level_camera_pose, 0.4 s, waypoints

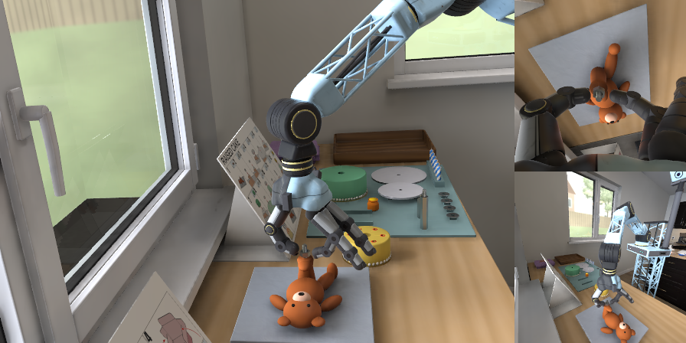R 55 512 1002, 3 100 -2, 87 -3 -49, 30, tips 0 -28 158, 30 124 157, 0 25 160, -30 124 157. Camera 1398, -3 31 95, 100 9 0
R514628500503600498587497451030t500500500i500500500m500500500r500500500

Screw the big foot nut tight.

R514628501502600498585497448020t500505500m500495500r500500501
